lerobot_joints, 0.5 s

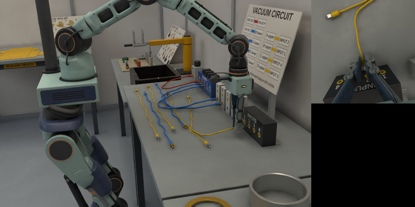R joints 30 56 2 71 -2 52 -27, 572 -297 51, 0 0 -100, 0 100 0, 10. Torso joints 392. Base. Camera 92 -1393 564, 16 93 -34, 98 -19 -5
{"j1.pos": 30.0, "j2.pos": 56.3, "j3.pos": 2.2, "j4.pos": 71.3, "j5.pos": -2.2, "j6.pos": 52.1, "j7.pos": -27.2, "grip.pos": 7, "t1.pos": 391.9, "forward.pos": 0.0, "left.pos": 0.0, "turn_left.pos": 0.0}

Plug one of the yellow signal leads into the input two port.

{"j1.pos": 29.3, "j2.pos": 58.4, "j3.pos": 2.2, "j4.pos": 67.4, "j5.pos": -2.2, "j6.pos": 54.1, "j7.pos": -26.5, "grip.pos": 0, "t1.pos": 391.9, "forward.pos": 0.1, "left.pos": 0.0, "turn_left.pos": 0.0}
